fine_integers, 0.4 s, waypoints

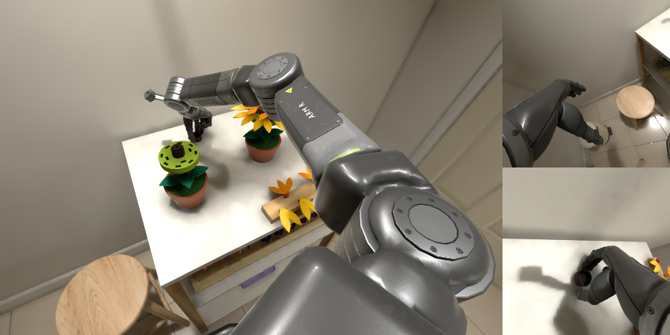R 635 -402 819, -6 10 -99, 52 -85 -12, 46, tips 15 16 124, 24 78 125, 7 78 125, -10 40 66, -22 39 59. L 416 260 1095, 0 -1 -100, -99 17 0, 96, tips 15 12 123, 21 -106 124, 4 -106 125, -13 -107 122, -28 -104 102. Base. Head -47 46. Camera 74 -58 1365, 44 -51 -74, -73 -69 4
63520,-40238,81859,-29113,-8215,490,4649,1456,1620,12424,2396,7751,12499,650,7787,12481,-970,3990,6586,-2172,3914,5936,41574,25986,109499,20268,-23964,82,9600,1507,1202,12308,2108,-10566,12423,400,-10620,12530,-1252,-10690,12154,-2812,-10437,10222,0,0,0,-8155,8040

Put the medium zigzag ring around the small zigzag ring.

63519,-40248,81872,-29113,-8214,493,3599,1456,2270,12424,2346,7349,12502,649,7335,12483,-973,3983,6587,-2156,3916,5942,41592,25982,109513,20271,-23963,90,9600,1507,1202,12308,2108,-10566,12423,400,-10620,12530,-1252,-10690,12154,-2812,-10437,10222,-1,-2,1,-8137,8036
